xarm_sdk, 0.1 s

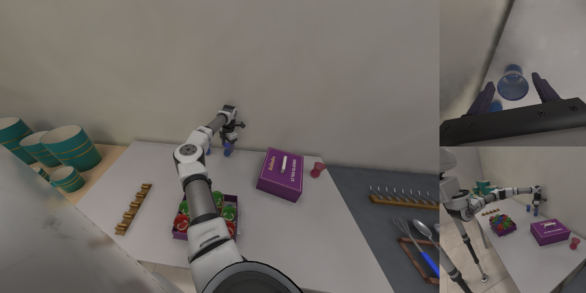R 835 319 68, 0 0 -100, -49 -87 -1, 72. Base. Camera 244 41 633, 66 37 -65, 49 -87 0
arm.set_servo_cartesian([834.9, 318.8, 68.0, -179.7, -0.2, -29.6])
arm.set_gripper_position(556)
base.move(0.0, 0.0, 0.0)

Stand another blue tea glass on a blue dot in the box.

arm.set_servo_cartesian([834.9, 318.7, 67.9, -179.7, -0.2, -29.5])
arm.set_gripper_position(346)
